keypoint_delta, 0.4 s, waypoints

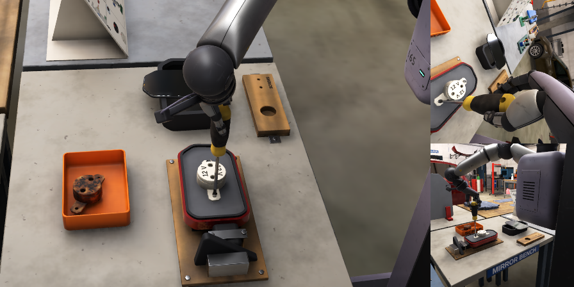R 48 737 880, 31 95 4, -18 2 98, 25, tips 13 18 105, 20 56 106, 5 56 105, -8 36 47. Base. Camera 969, 4 67 74, 100 -6 0

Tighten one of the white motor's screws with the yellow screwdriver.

R520505538434499451500499398t504529490i498484495m500487495r500500500
